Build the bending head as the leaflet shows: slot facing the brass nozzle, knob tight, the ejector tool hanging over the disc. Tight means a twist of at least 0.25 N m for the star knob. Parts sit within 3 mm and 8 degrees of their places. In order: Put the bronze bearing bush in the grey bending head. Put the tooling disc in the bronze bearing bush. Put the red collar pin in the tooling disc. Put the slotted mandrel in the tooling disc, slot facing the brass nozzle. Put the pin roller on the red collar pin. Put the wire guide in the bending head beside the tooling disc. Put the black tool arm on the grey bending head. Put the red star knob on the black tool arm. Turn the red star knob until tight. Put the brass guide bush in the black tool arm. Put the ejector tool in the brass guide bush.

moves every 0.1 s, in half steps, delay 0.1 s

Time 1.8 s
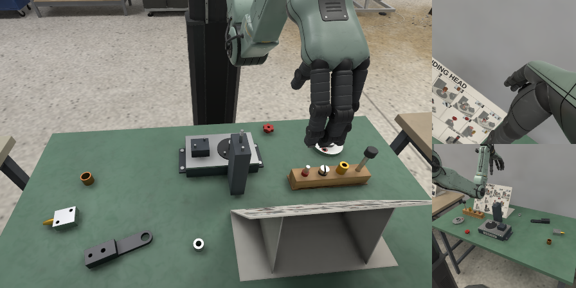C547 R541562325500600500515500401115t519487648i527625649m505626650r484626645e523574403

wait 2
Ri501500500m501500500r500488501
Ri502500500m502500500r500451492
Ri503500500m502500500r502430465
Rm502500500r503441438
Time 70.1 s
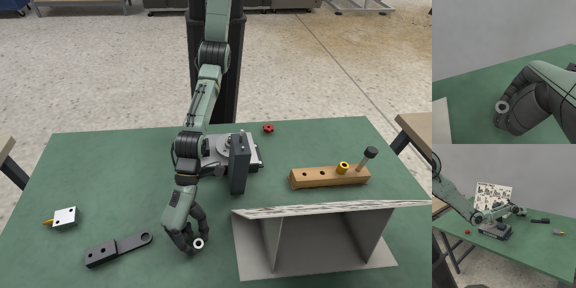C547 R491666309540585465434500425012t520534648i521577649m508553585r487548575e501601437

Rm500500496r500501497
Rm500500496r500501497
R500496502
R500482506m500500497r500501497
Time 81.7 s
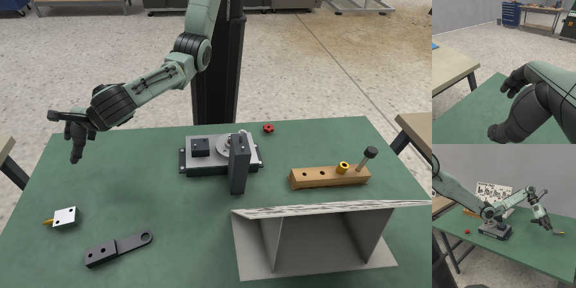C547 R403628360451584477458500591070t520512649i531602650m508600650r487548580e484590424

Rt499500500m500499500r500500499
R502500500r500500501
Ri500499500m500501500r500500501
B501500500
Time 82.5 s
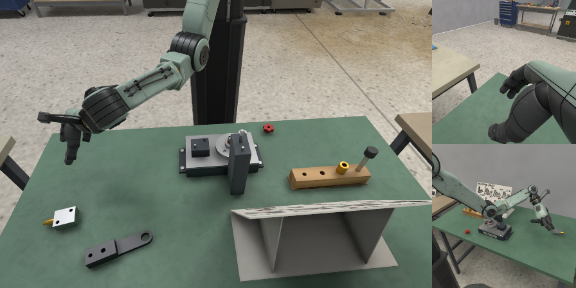C547 R402627357451584477460501591068t519513649i531600650m508600650r487548580e483589419

B547500499
B544500499
B536500499
B524500500
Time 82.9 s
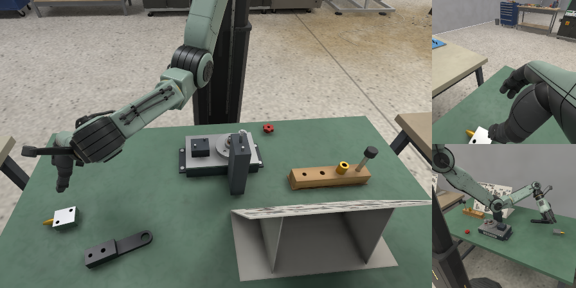C547 R405629336451584478460500592068t519513649i531600650m508600650r487548580e486589400

hold
hold
hold
hold
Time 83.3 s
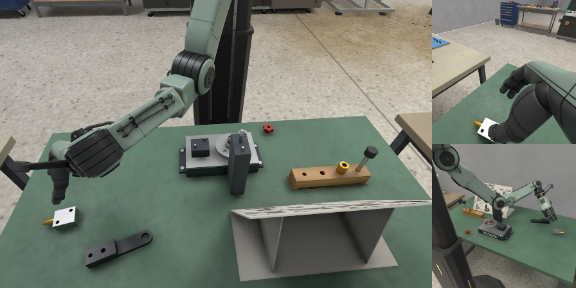C547 R406628331451584478460500592068t519513649i531600650m508600650r487548580e487589394

hold
hold
R500504500
R500514502e500516500
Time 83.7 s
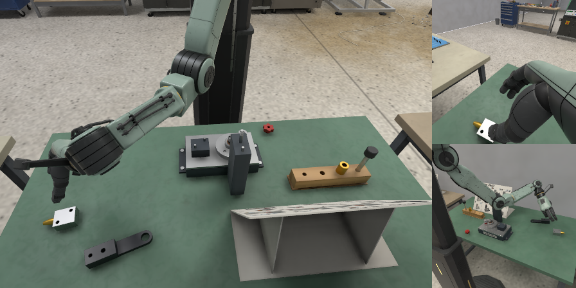C547 R406628331451584478460500592068t519513649i531600650m508600650r487548580e487589394

R500528502e500532500
R500542500e500542500
R500552498e500542500
R500552500e500542500
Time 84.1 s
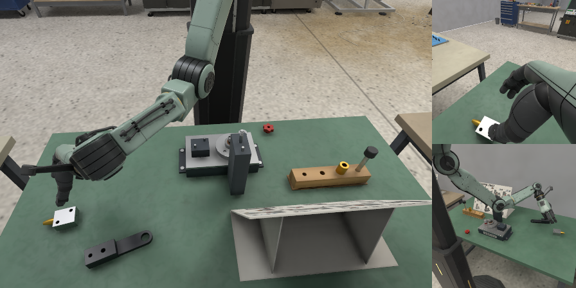C547 R405634331451584478460501592068t519513649i531600650m508600650r487548580e487595394

R500542500e500540500
R500536502e500540500
R502538500e500540500
R502542500e500540500
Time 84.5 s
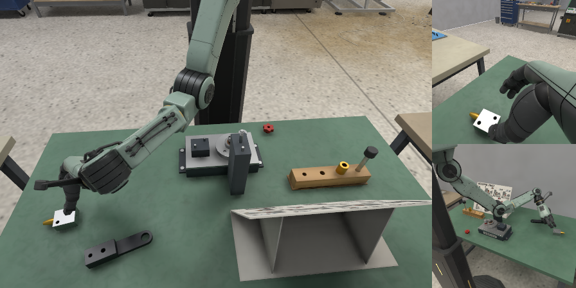C547 R405644331451584478460500592068t519513649i531600650m508600650r487548580e487604394

R500540500e500540500
R500538500e500540500
R500534500e500540500
R500526500e500538498
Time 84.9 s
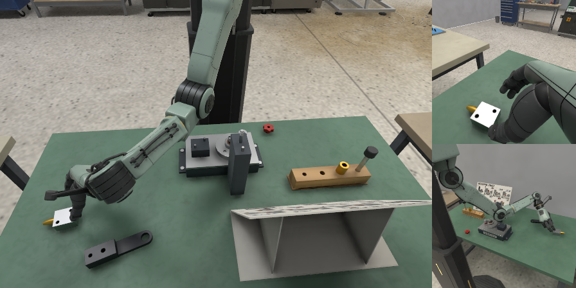C547 R405653331451584478460500592068t519513649i531600650m508600650r487548580e487613394

Re500522500
hold
hold
hold
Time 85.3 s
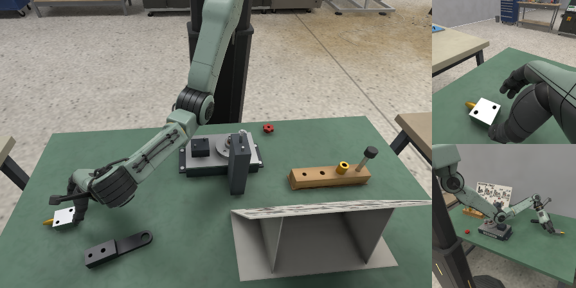C547 R405656331451584478460500592068t519513649i531600650m508600650r487548580e487618394

hold
R490508494500506498500
R480514487502512498500
R475516483502514498500
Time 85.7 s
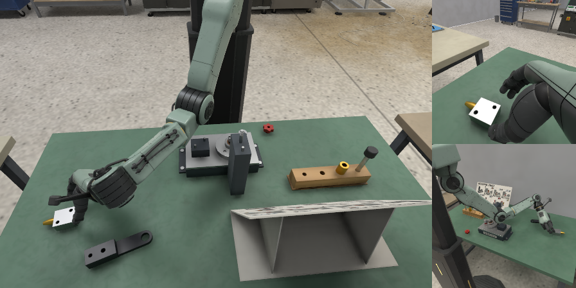C547 R405657331451584479461501592068t519513649i531600650m508600650r487548580e486617393

R473520483502514496500
R476520489500510498500
R482522493
R488522496
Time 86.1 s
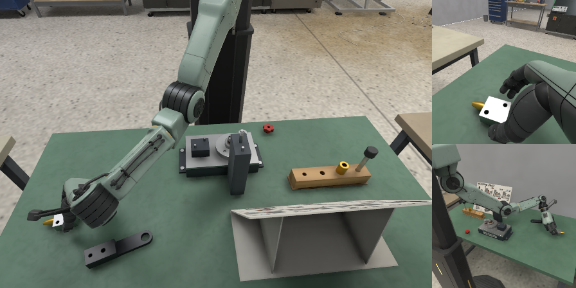C547 R399662328450585485471500596068t519513649i531600650m508600650r487548580e479606384

R490516496
R494510498
hold
R500502500
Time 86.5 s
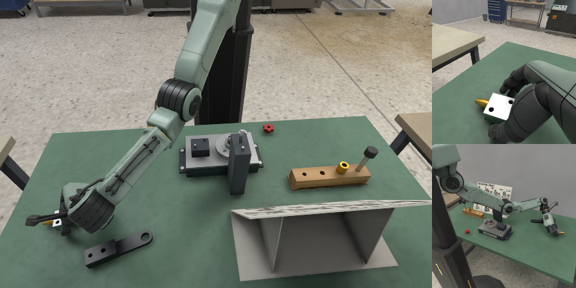C547 R397665327450585485471500596068t519513649i531600650m508599649r487548580e477603382

Rt500502500i500499500m500499501
Rt500505500i500495500m500495501
Rt500509500i500492500m500492500
Rt500511500i500490500m500489500
Rt500511500i500489500m500488500
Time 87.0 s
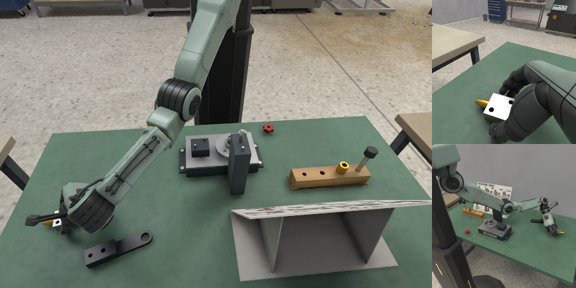C547 R397665327450585485471500596059t519517649i531595650m508596650r487548580e477603382

Rt500510500i500489500m500488500
Rt500499500i500499500m499499500
Rt501509498i499495498m499496498r500500498
Rt502521495i499491497m499492496r500500496
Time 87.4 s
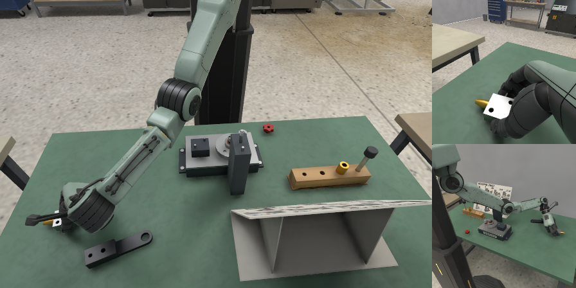C547 R397665327450585485471500596046t519522649i531588651m509588651r487548580e477603382

Rt503529493i499486497m499488496
Rt502527493r500500496
Rt502528493i498485497m499486496r500500497
Rr500500497
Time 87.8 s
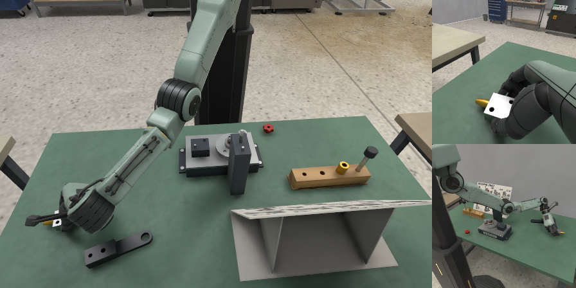C547 R397665327450585485471500596044t519525648i531588650m508588649r487549575e477603382

Rr500501497
hold
Rr500501497
R500494500e498492498
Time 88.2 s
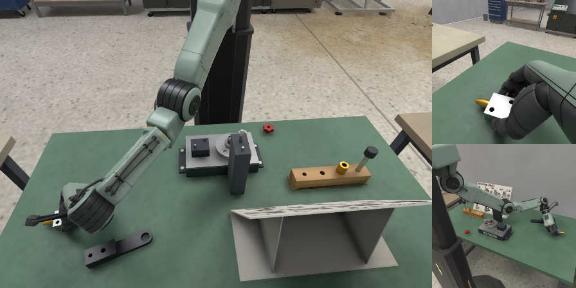C547 R397665327450585485471500596044t519525648i530588650m508588649r487550571e477603382

R500482500r500501497e498480498
R500466500500500500500e500468498
R500452500e500460500
R502440500t504528493i499485497r500501499e502460502
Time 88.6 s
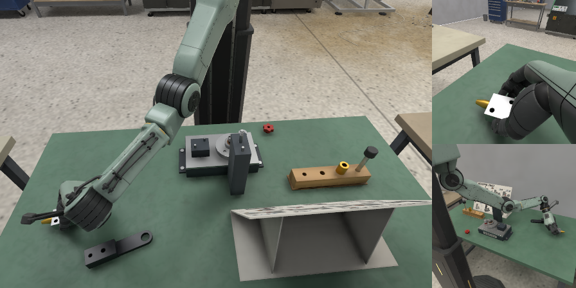C547 R397661327451586485471500596044t518524648i530587650m508588649r487551568e477599382

R502438502e502462504
R502444500e502460502
R500452500e500458500
R500456500e500458500
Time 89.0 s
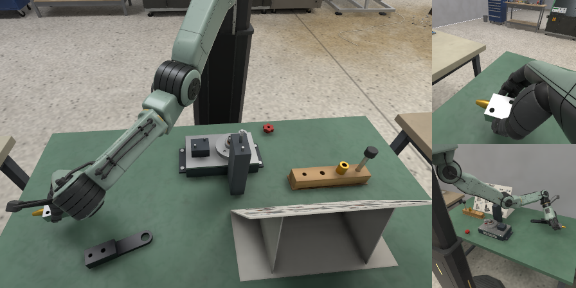C547 R397649327451586485471500596044t518524648i530587650m508588649r487551567e478590382

R502456500e500458500
R502454500e500458500
R502452500e500460500
R502454502e500462500
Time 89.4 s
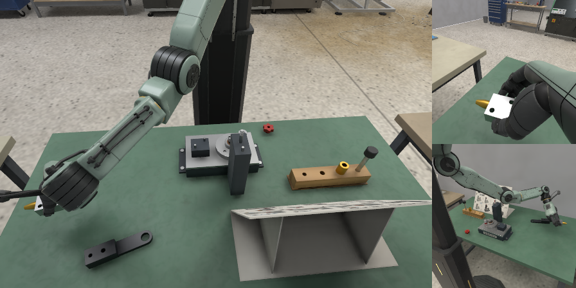C547 R397640327451586485471500596044t518524648i530587650m508588649r487551567e478581382

R502456502e500460500
R502456502e500458500
R500454500e500456500
R502456500e500458500
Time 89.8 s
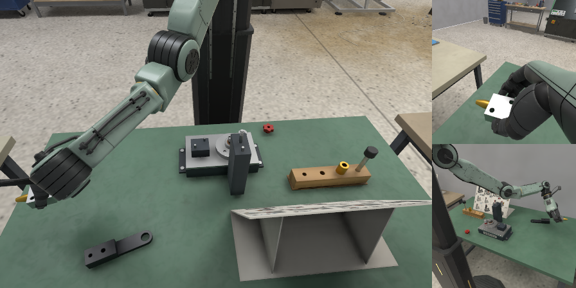C547 R397631327451586485471500596044t518524648i530587650m508588649r487551567e478572382

R502466500e500456498
R502480502e498470498
Re498490498
hold
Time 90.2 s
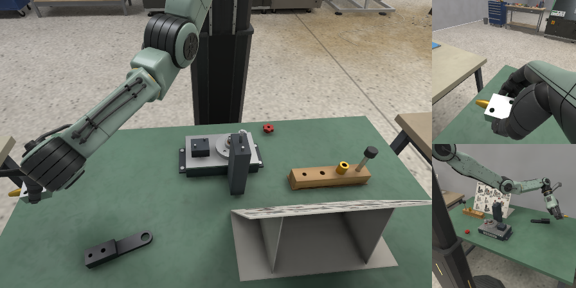C547 R397626327451586485471500596044t518524648i530587650m508588649r487551567e477563382

hold
R502494500
hold
R506494500500498500500
R512494498500492500500
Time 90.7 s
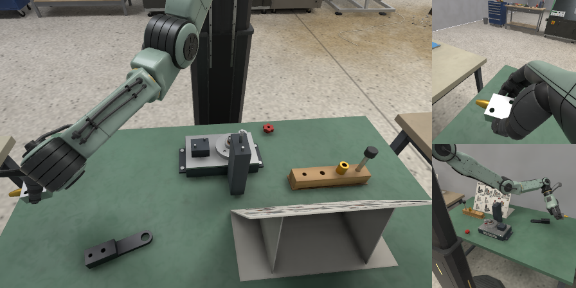C547 R397626327451586485470500596044t518524648i530587650m508588649r487551567e477563382

R520492495500486500500t505528493
R530492493500482500500
R538490491498476502500
R544488490500470502500
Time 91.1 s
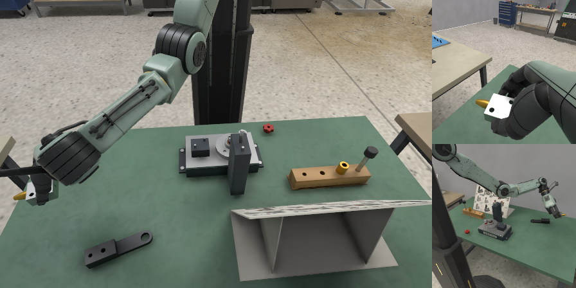C547 R402625325453586479460500591044t519524649i530587650m508587649r487551567e482569386

R550486488500466500500
R554486488500464500500
R556488488500464502500
R555488486498464502500
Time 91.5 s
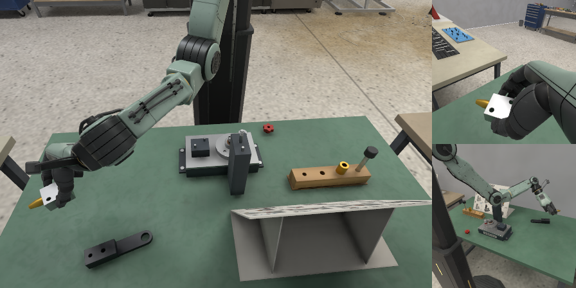C547 R413623322460586468437500578044t519524649i530587650m508587649r487551567e491580396

R554488488498462500500
R552488494500462500500
R550490498500462500500
R550492500498462500500
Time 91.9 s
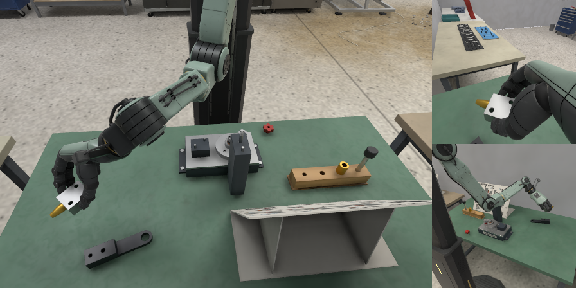C547 R426621319471586458417500556044t519524649i530587650m508587649r487551567e498588407

R548492504498462500500
R546492508500462500500
R544494512500462500500
R543496516498462500500
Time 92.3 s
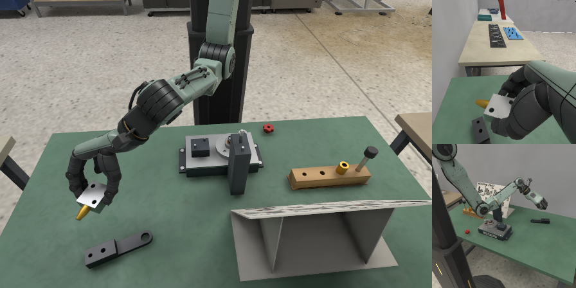C547 R437620319484586451405500530044t519524649i530587650m508587649r487551567e503594419

R541496519498462500500
R539496523498462500500
R539498525498462500500
R537500529500462500500
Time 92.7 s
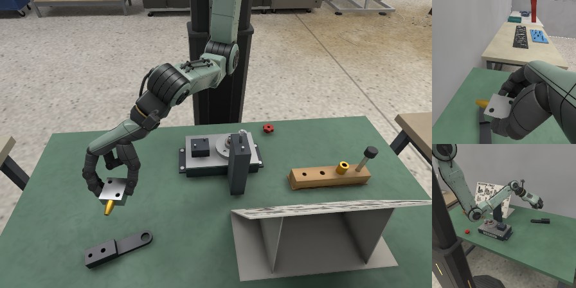C547 R446620323499586448400500501044t519524649i530587650m508587649r487551567e507597432

R535500533500462500500
R535502537498462498500
R533502541498464498500
R530502545500464500500
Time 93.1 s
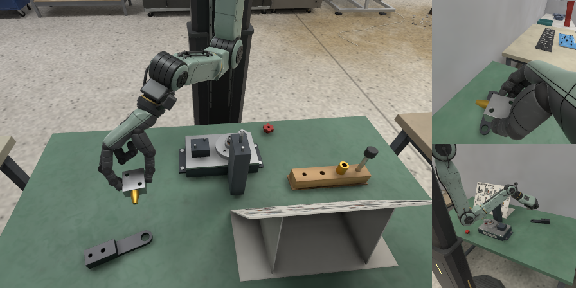C547 R455622331515586450404500472044t519524649i530587650m508587649r487551567e511599444

R530504547500462500500
R530506549500462498500
R530506549500462498500
R530504549500462500500
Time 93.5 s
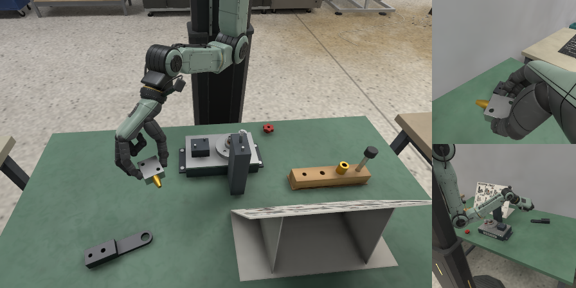C547 R462623341528586456416500446044t519524649i530587650m508587649r487551567e516599454

R530506549500462500500
R528506549500462498500
R528506549500462498500
R530506549500462498500
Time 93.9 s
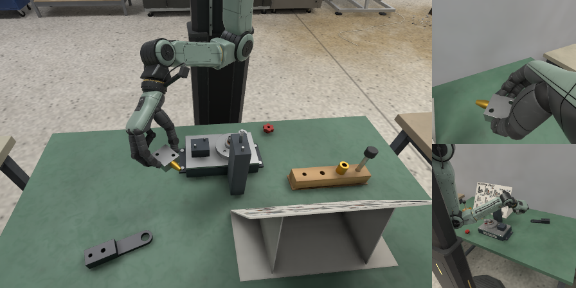C547 R469625352539585466435499424044t519524649i530587650m508587649r487551567e520599458

R530508549500462498500
R530508549502460498500
R530508547502460498500t502528493m500487497
R530508547502462500500
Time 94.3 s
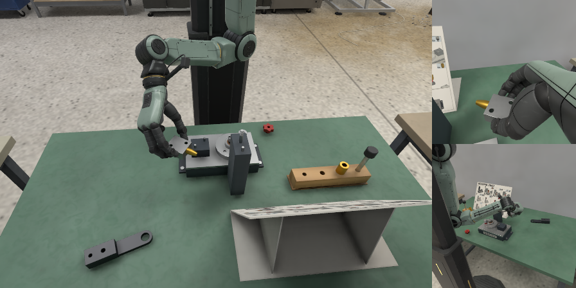C547 R477627364547585479460499408044t519524649i530587650m508587649r487551567e523599458

R530510547502462498500
R530510545502460498500
R527510541502462498500
R525512537502466498500
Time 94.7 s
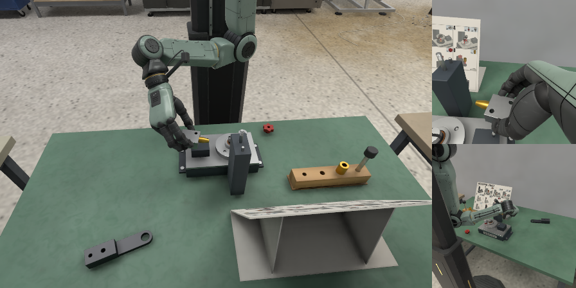C547 R483629374551586493488499401044t518524649i530587650m508588650r487551567e523599457

R521514533502470498500
R519514529502478498500
R515516523502486498500t505528493
R511522516
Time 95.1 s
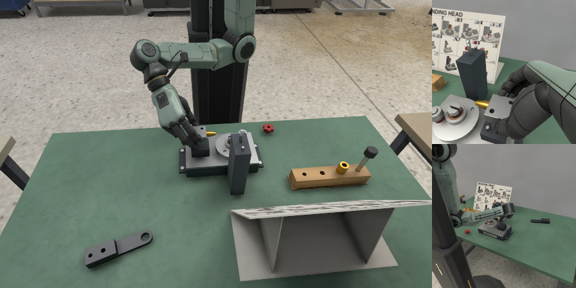C547 R488633381552585503507499400044t518524648i530587650m508588650r487551567e522599456

R506518510502498500500
R502508504
hold
hold
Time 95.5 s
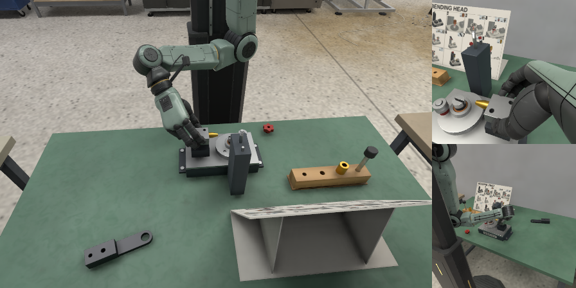C547 R489637383552585505509500400044t518524649i530587650m508588650r487551567e524599457

R498496500
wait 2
R498498502500500498500
R498500502502502496500
R498504500
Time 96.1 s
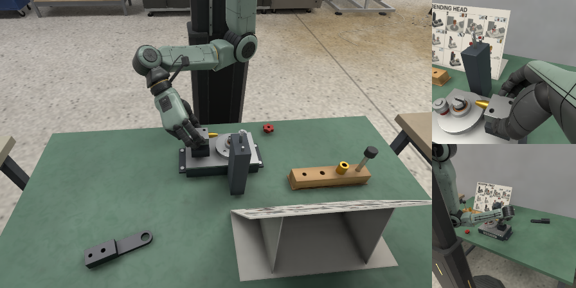C547 R489637383553585505509500400044t518524649i530587650m508588650r487551567e523599457

R500506500
R500504500
R500504500
hold
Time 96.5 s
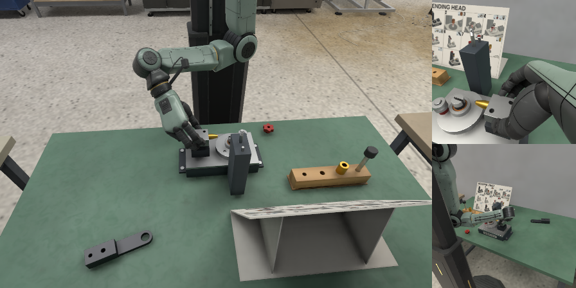C547 R489639383553584505508501400044t518524649i530587650m508588650r487551567e523599457

R500500502
R498502502
hold
R500500500
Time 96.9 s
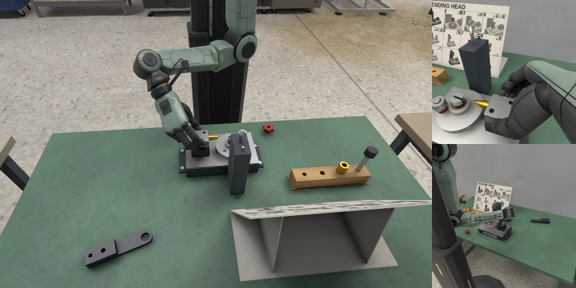C547 R489640383553584505508501400044t519524649i530587650m508588650r487551567e523599457

R500502500
R500504500
R498506500
R498508500
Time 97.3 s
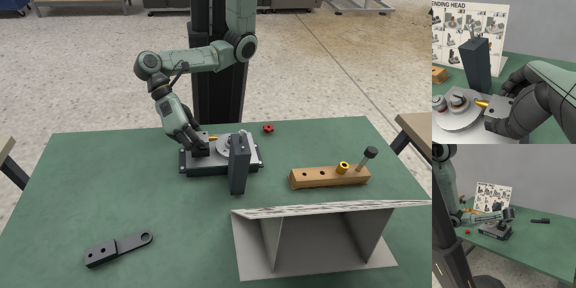C547 R489641383553585505508501400044t519524649i530587650m508587650r487551567e523599457

R500508500
R500506500
R500504500
R500504500
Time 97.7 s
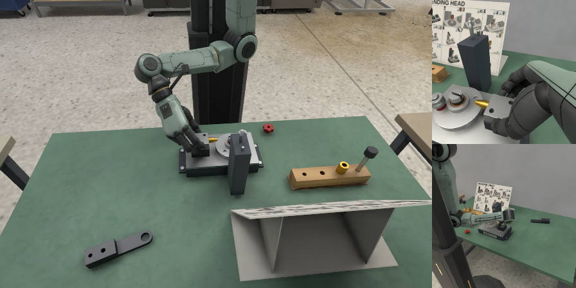C547 R489643383553584505508500400044t519524649i531587650m509587650r487551567e523599457

R500504500500500500500
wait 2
R500506500t502516497i499492499m499492498
R500504500t500501500i500499500m500499500
Rt500499500i500501500m500501500
hold
Rt499500500i500501500m500501500
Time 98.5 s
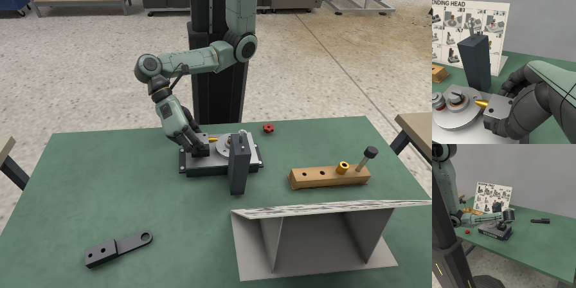C547 R489643383553584504508500400047t520522649i531588650m509588650r487551567e523599457

Ri500501500m500501500
Rt500496500i500505500m500505500
Rt500493500i500508500m500508500r500498505
Rt500491500i500509500m500509500r500499506
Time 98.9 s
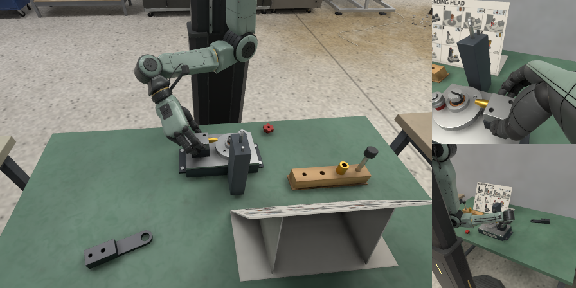C547 R489643383553584505508500400053t519520649i531592650m509592650r487551567e523599457

Rt500495500i500505500m499505500r500499506
Rr500499507
hold
R500486500r500499505
